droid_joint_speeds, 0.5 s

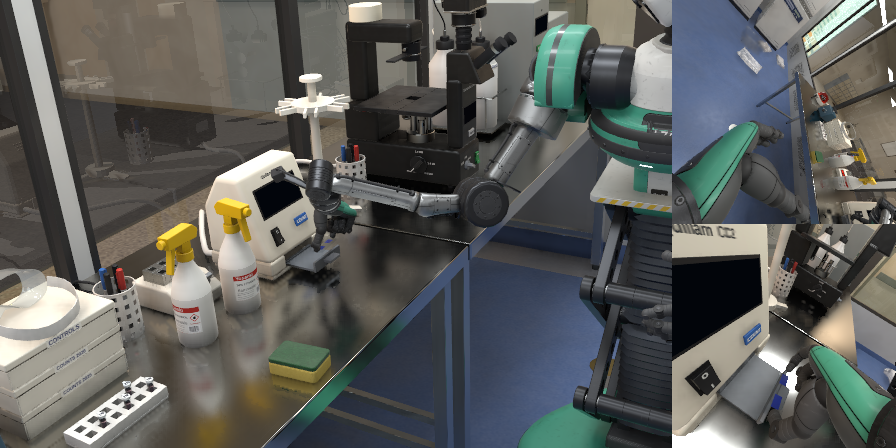R joints 38 16 47 78 -54 -114 109, 310 -640 72, 4 -21 -98, -99 -12 -1, 41, tips 15 9 117, 15 85 117, 6 45 65, -10 41 58, -22 41 52. L joints 15 26 -6 115 74 -59 63, 501 76 221, -5 -99 -13, -93 -1 37, 96, tips 15 12 123, 21 -106 124, 4 -106 125, -13 -107 122, -28 -104 102. Torso joints 228. Camera 1524 229 764, -76 -52 -40, -54 84 -8

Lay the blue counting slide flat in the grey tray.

[0.33, 0.13, 0.34, -0.54, -0.30, 0.36, 0.11, 0.74, 0.000, 0.000, 0.000, 0.000, 0.000, 0.000, 0.000, 0.000, 0.000, 0.000, 0.000, 0.000, 0.000, 0.000, 0.000, 0.00, 0.00, 0.00, 0.00, 0.00, 0.00, 0.00, 0.00, 0.000, 0.000, 0.000, 0.000, 0.000, 0.000, 0.000, 0.000, 0.000, 0.000, 0.000, 0.000, 0.000, 0.000, 0.000, 0.000]
